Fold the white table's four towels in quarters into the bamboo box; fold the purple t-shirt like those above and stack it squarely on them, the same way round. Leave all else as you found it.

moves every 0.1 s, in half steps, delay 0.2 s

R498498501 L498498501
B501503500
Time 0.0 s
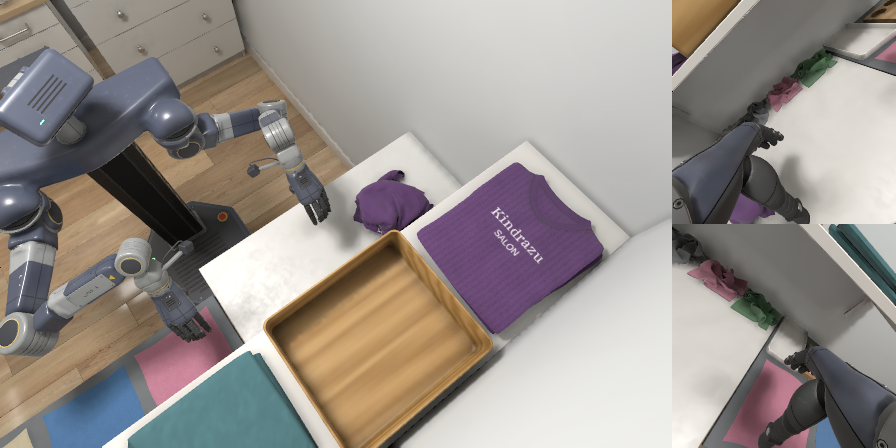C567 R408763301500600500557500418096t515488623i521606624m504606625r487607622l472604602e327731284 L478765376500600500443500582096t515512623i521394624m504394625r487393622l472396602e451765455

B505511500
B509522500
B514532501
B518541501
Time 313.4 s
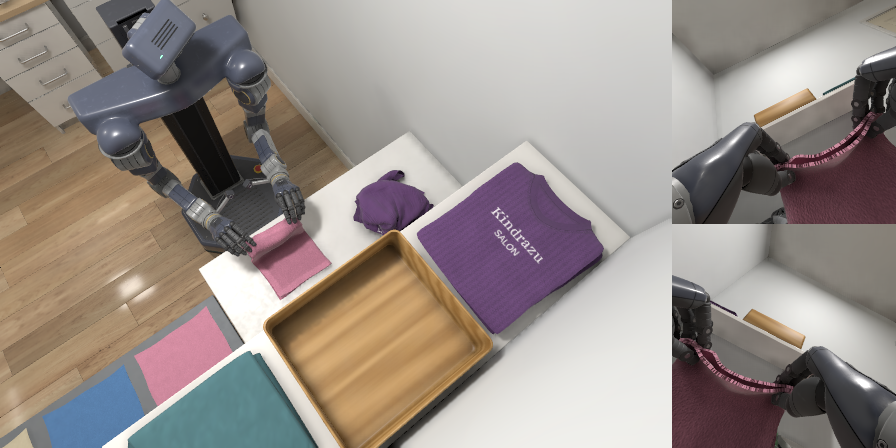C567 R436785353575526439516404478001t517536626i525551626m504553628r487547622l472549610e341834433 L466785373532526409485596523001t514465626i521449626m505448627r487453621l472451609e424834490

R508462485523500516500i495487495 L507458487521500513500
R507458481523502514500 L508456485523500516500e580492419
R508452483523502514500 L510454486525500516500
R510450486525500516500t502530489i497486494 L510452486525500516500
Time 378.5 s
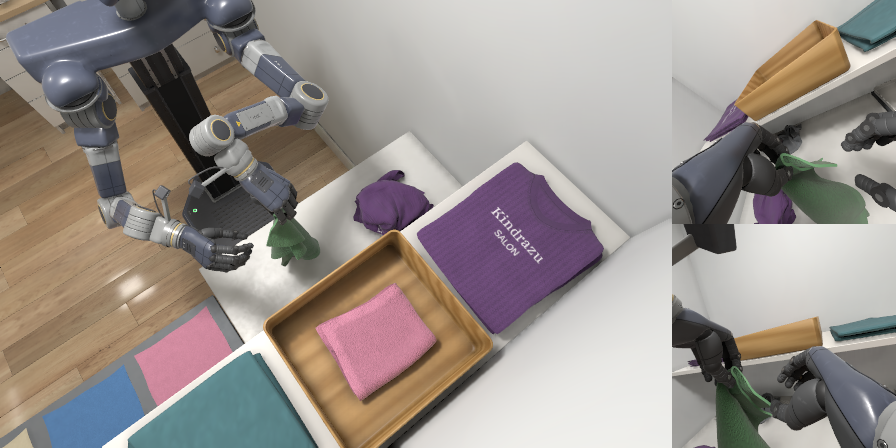C567 R447721333588543522541458419026t515527624i521568626m504568625r487568622l472570609e344765375 L467715346514599490420517557000t516458622i522441626m504443625r487448622l472446610e482707419

R522508518500502500500
R528510519
R530510520i500499500r500499500l500499500e510500500
R533514516t500504499i500496499m500499500
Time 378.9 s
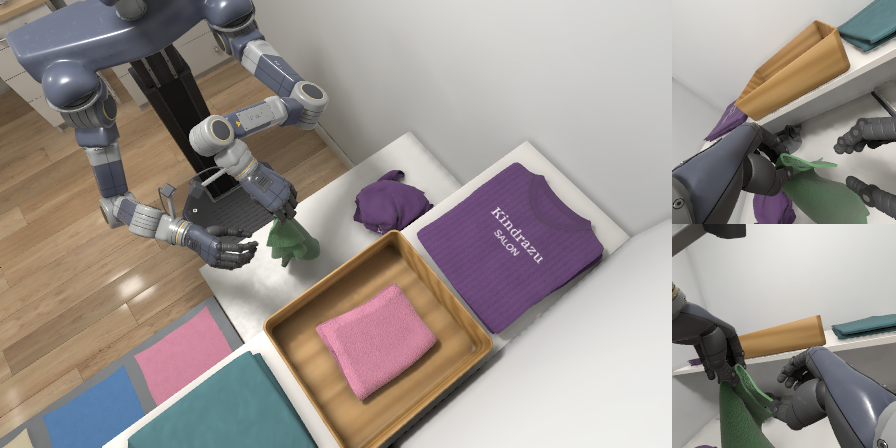C567 R451723335588543521540458419026t515527624i521568626m504568625r487568622l472570609e346766376 L467715346514599490420517557000t516458622i522441626m504443625r487448622l472446610e482707419

R534514512t500499500i500499500m500501500r500499500l500499500
R531514510t500505499i500497499m500499500
R525512506t501511497i500494498m500497499
R517508504t501518495i500491497m500495498
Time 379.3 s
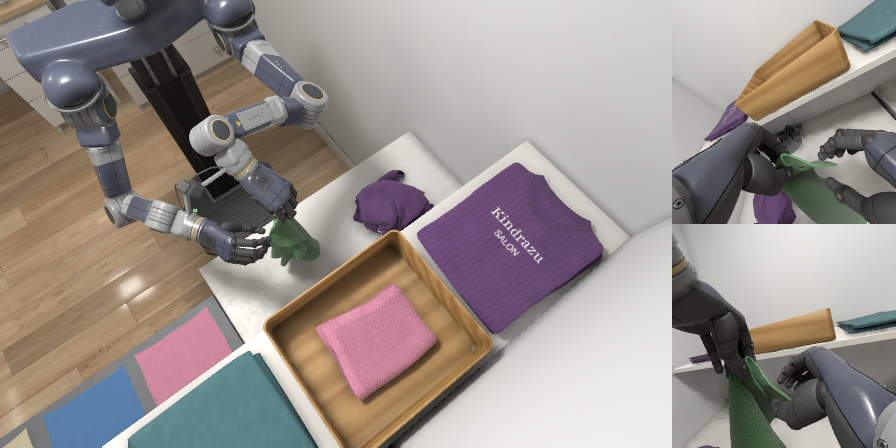C567 R457726338588543521540458419023t515528624i521565625m504567625r487567622l472570609e348766376 L467715346514598490420517557000t516458622i522441626m504443625r487448622l472446610e482707419

R511504505500500498500t499495501i500503501m500500501
Rt499489503m500502501
hold
hold
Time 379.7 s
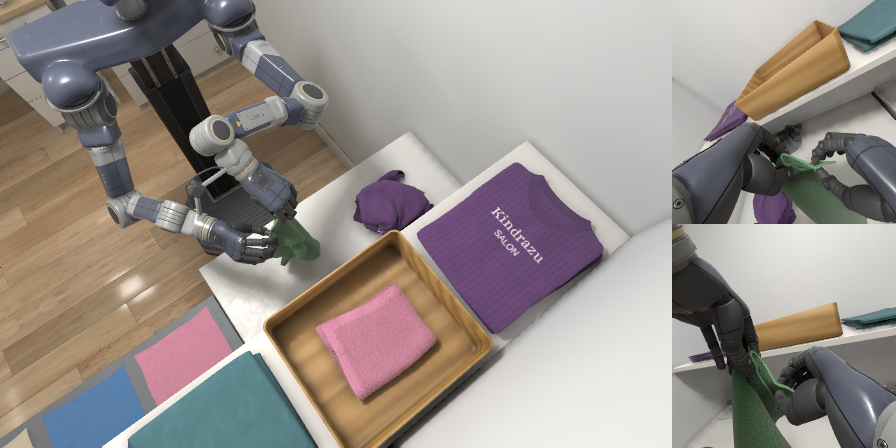C567 R462728339588543521540458419013t515535622i521562624m504565625r487567622l472569609e350766377 L467715346514599490420517557000t516458622i522441626m504443625r487448622l472446610e482707419

R500498502t500501500i500499500m500499500r500494500l500493500
Rt501508498i500496499m500497499r500496500l500495500
Rt500502500i500499500m500499500r500497500
Rt501508498i500496499m500498499
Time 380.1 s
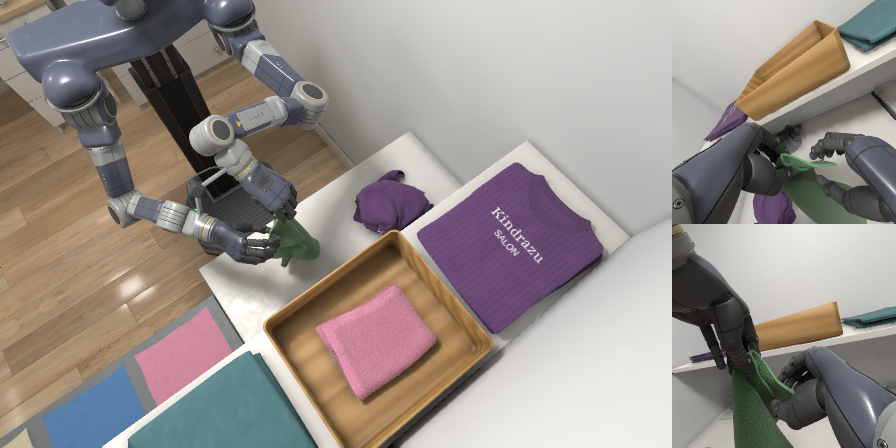C567 R462728339588542521540458419022t515528624i521565625m504566625r487564622l472566610e350766377 L467715346514599490420517557000t516458622i522441626m504443625r487448622l472446610e482707419

Rt501513496i500493498m500497499
Rt500498500i500501500m500500501
Rt500502500i500499500m500499500
Rt499492503i500503502m500499501
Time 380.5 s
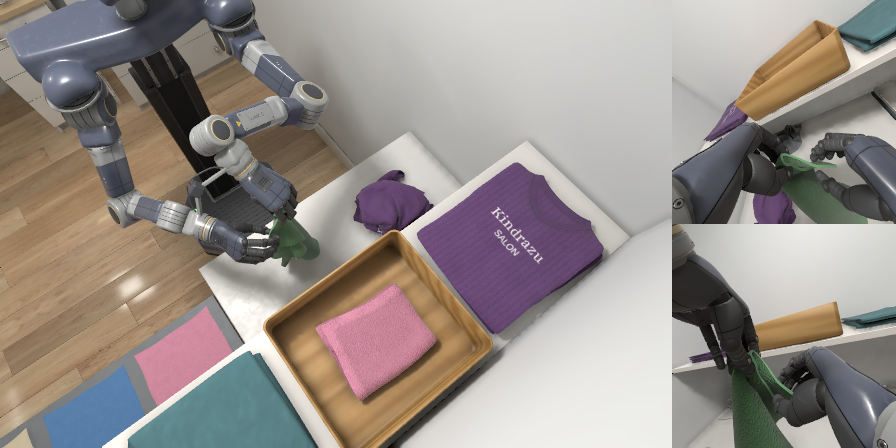C567 R462728339588542521540458419010t516537622i521561624m504563624r487563622l472564609e350766377 L467715346514599490420517557000t516458622i522441626m504443625r487448622l472446610e482707419

Rt500501500i500499500m500499499r500496500l500497500
Rt499495502i500501501m500500501r500499500l500501500
Rt500502500i500498500m500499500r500497500l500497500
Rt500499501m500498500r500498500
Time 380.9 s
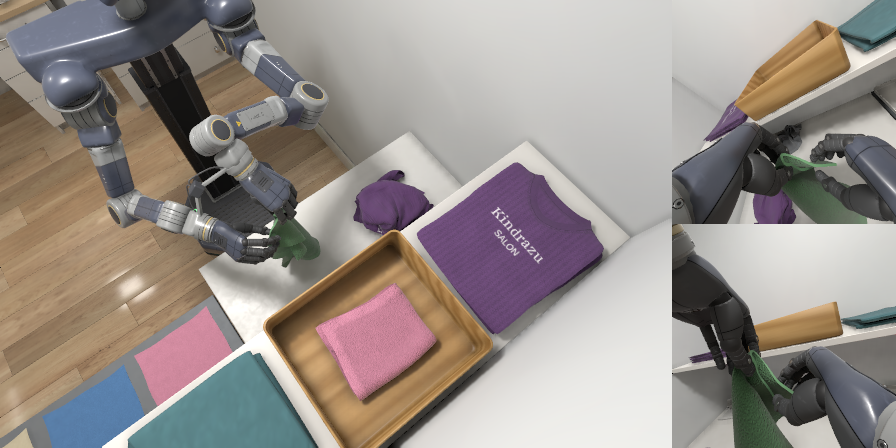C567 R462728339588542521540458419012t516535623i521561625m504562625r487561622l472563609e350766377 L467715346514599490420517557000t516458622i522441626m504443625r487448622l472446610e482707419

Rt500503499m500499499
Rt501510497i500494498m500497499
Rt499500500i500499500m500501500
Rt500505499i500497499m500499500r500497500l500497500
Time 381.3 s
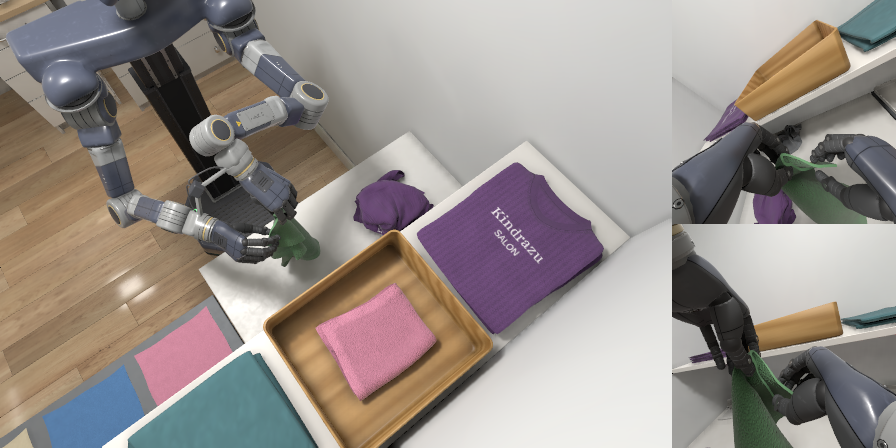C567 R462728339588542521540458419010t515535623i521560625m504561624r487559622l472561609e350766377 L467715346514599490420517557000t516458622i522441626m504443625r487448622l472446610e482707419

Rt501511496i499494498m500497499
Rt502516494i499491497m500495499r500497500
Rl501498500
Ri500491497m500497499r500499500
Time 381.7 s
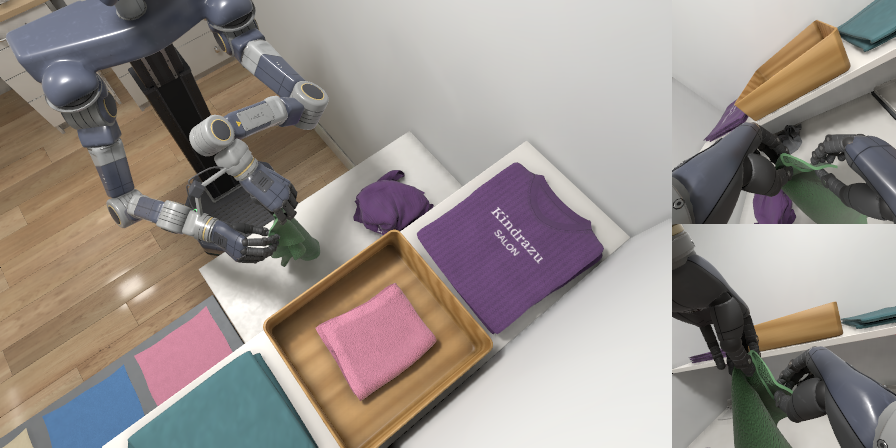C567 R462728339588542521540458419002t515541622i521557624m504558624r487556622l472558609e350766377 L467715346514599490420517557000t516457622i522441626m504443625r487448622l472446610e482707419

Rt502514495i500490497r500499500
Rr500499500l500499500
Rm501497499r500498500
Rt502514494i499488496l500498500
Rm500496499
Rr500499500
hold
Rt502515494
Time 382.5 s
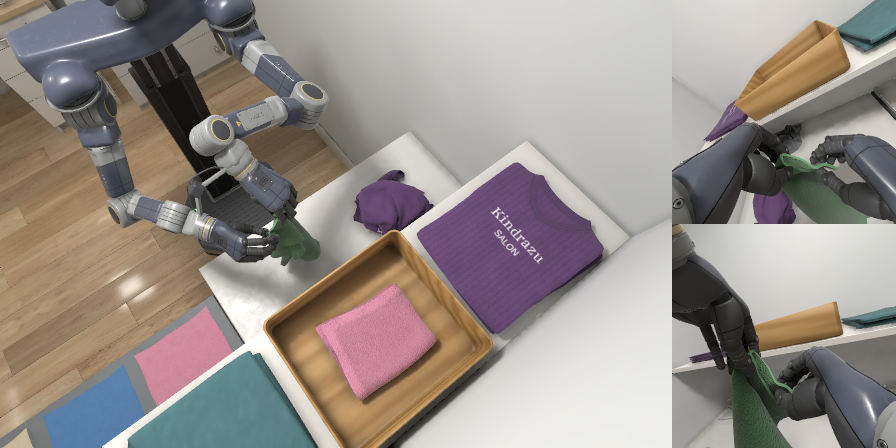C567 R462728339588542521540458419000t515543622i521558625m504556624r487553622l473555609e350766377 L467715346514599490420517557000t516457622i522441626m504443625r487448622l472446610e482707419

Rr500499500l500499500
Ri499487496m501496499 Lt501486495i499512496m501505498
Lt501494498i499507498m500503499r500497500l500497500
Lt500506501i499500499m500497500r500492500l500494500
Rt502516493i499487495m500495498r500499500l500499500 Lt499510502i499498500m500496500r500491500l500492500
Lt500510502i499497500l500494500
Lt500507501l500496500
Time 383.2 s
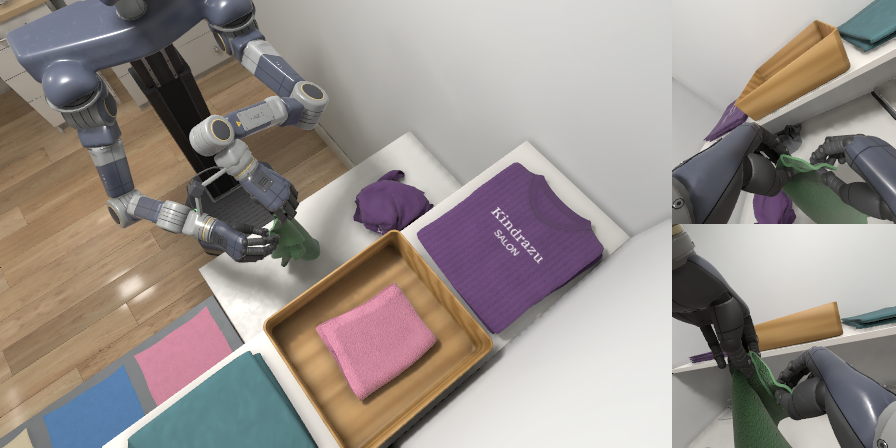C567 R462728339588543521540458419000t515543623i521557626m504556625r487552622l473554610e350766377 L467715346514599490420517557007t515463624i521441625m504441625r487441622l472441610e482707419

Lt500503500i500499500
Lt500500499
Lt500502500i500497500m500497500r500496500l500496500
Lt500502500
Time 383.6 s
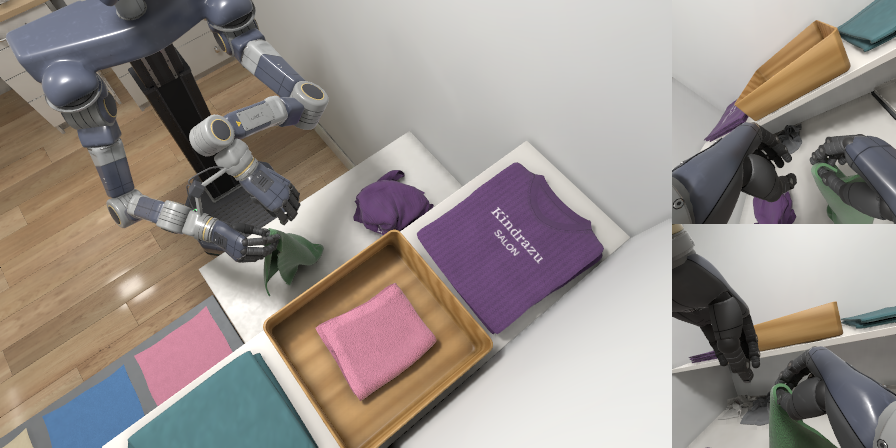C567 R462728339588543521540458419000t515543622i522557626m504556625r487551622l473553609e350766377 L467715346514599490420517557015t515469625i521439626m504439625r487439622l472437610e482707419

hold
hold
Lt500503500i500497500m500496500r500497500l500497500
Lt500503500
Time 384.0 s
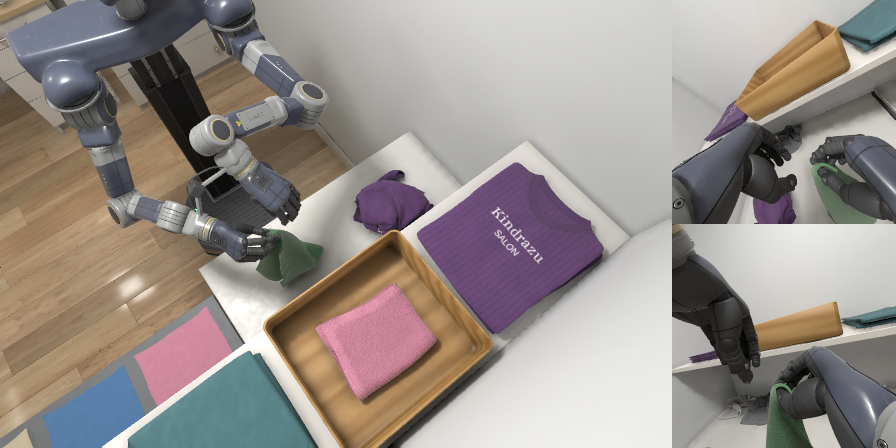C567 R462728339588543521540458419000t515543622i522557626m504556625r487551622l473553609e350766377 L467715346514599490420517557020t515471624i521436626m504436625r487435622l472433610e482707419

hold
hold
Lt500504500i500496500m500496500r500496500l500496500
hold
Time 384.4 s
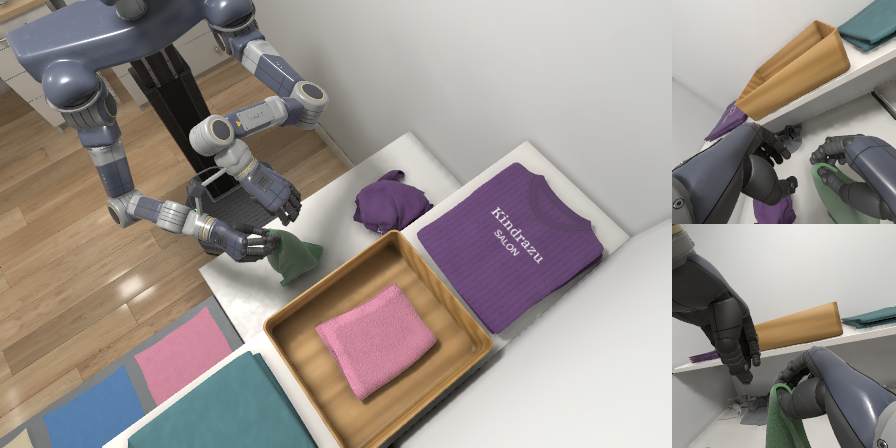C567 R462728339588543521540458419000t515543622i522557626m504556625r487551622l473553609e350766377 L467715346514599490420517557026t515474624i521433626m504432625r487432622l472430610e482707419

hold
hold
Lt500504500i500496500m500497500r500497500l500496500
hold
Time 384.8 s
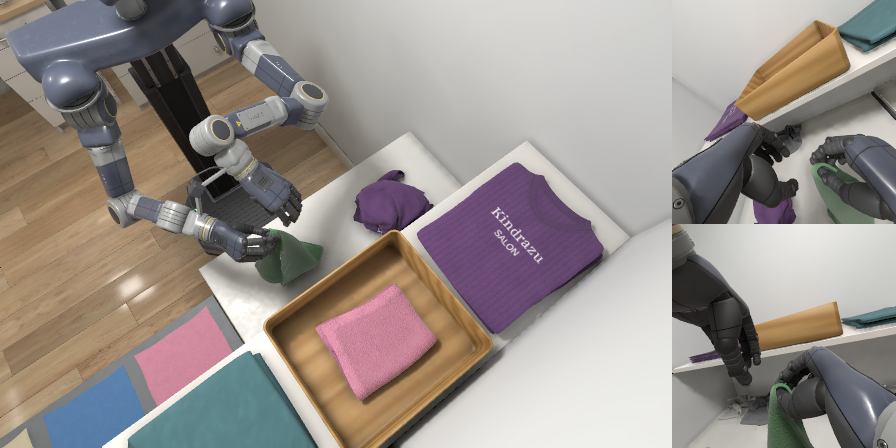C567 R462728339588543521540458419000t515543622i522557626m504556625r487551622l473553609e350766377 L467715346514599490420517557033t515477624i521429626m504429625r487428622l472427610e482707419

hold
hold
R498498501 L501494504
R494498499 L504486507
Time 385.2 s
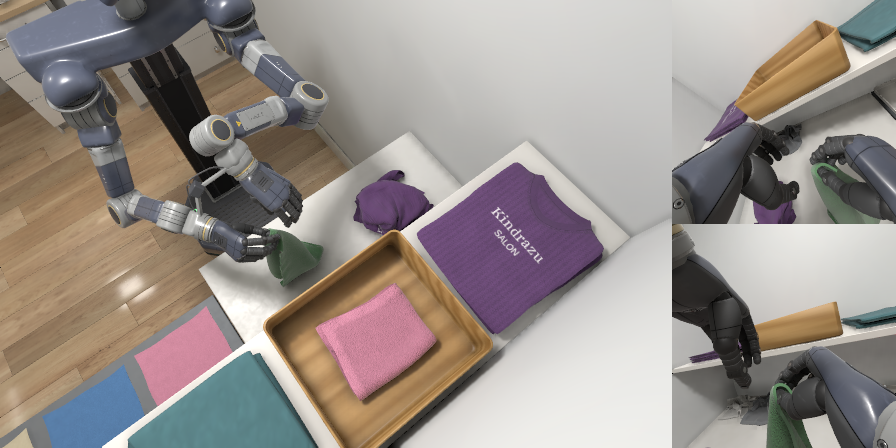C567 R462728339588543521540458419000t515543622i522557626m504556625r487551622l473553609e350766377 L467715346514599490420517557040t515480624i521425626m504426625r487426622l472423610e482707419

R489498495 L511472515
R483498494 L519456523e514474510
R482498491499500504500 L524456527500502500500i500501500e520472517
R482496489498498508500 L530470530498508500500
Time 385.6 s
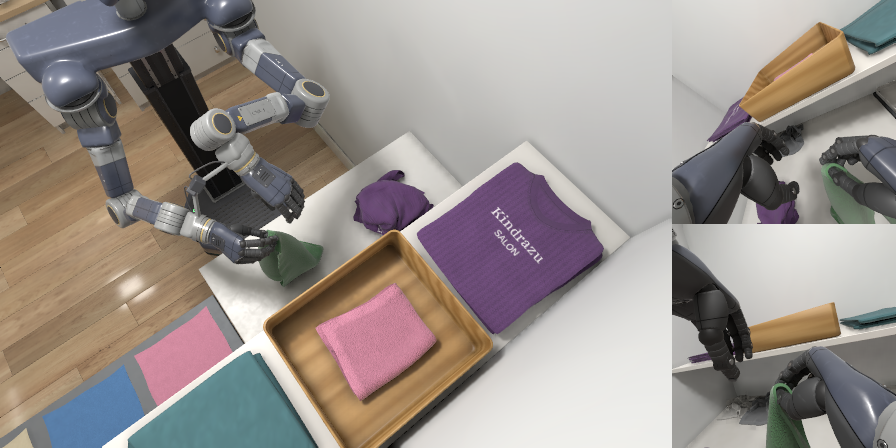C567 R460728337588542521540458419000t515543622i522557626m504556625r487551622l473553609e349766377 L470709349514599490419517557040t515481624i521425626m504426625r487426622l472423610e484704420

R482492491497498514500 L533486533500516500500t500499500l500501500
R483486492495498521500 L533498533500522500500
R485478494494496523500 L533502533500526500500m500501500r500501500
R484474496492494523500 L533504533500528500500
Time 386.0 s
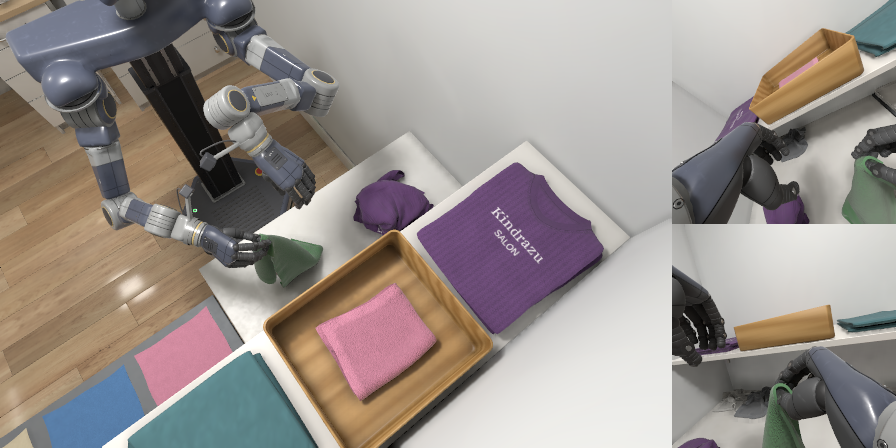C567 R456727335583552521545460420000t515543622i522557626m504556625r487551622l473553609e348762372 L477705355513598488426518565039t515480624i521426626m504426625r487426622l472424610e491704428

R484472498492494525500 L531506532500528500500i500501500
R484468498494496525500e499444446 L531508532500526500500
R485464501494496523500e501440447 L532508530500526500500t500499500m500501500l500501500
R487464501492496523500e504438451 L528508528500528500500
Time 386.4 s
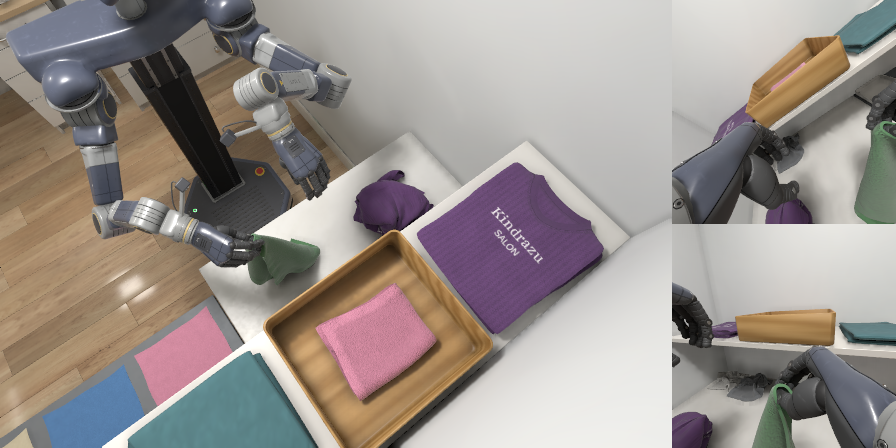C567 R452721334571567521555465424000t515543622i522557626m504556625r487551622l473553609e348752360 L484706362511598486442518579038t515480624i521427626m504427625r487427622l472424610e499711439

R489466502492496523500 L527510525500528500500i500501500r500501500
R491468502494496523500 L523512524500526502500t500499500
R493468502492496523500 L519512523499526504500m500501500l500501500
R493470502490496522500 L519512521498524508500e507528537
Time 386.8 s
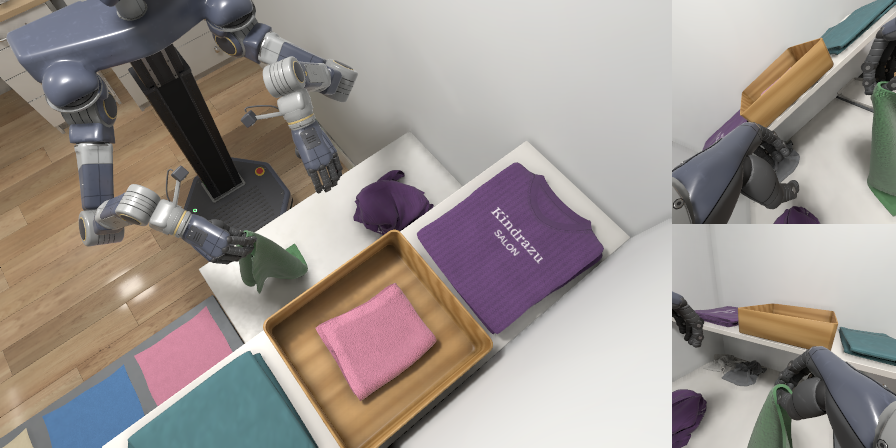C567 R450715333559578519562471427000t515543622i522557626m504556625r487551622l473553609e348742353 L489709367508598484458518589036t515479624i521428626m504428625r487427622l472425610e502716446

R495474505488498522500 L518516519497524512500t500499500i500501500r500501500
R495476505487500519500 L517522516499522514500l501501500
R495476505485500519500 L517526516499522514500t500499500m500501500
R495474505485500519500 L515530516499522514500t500499500
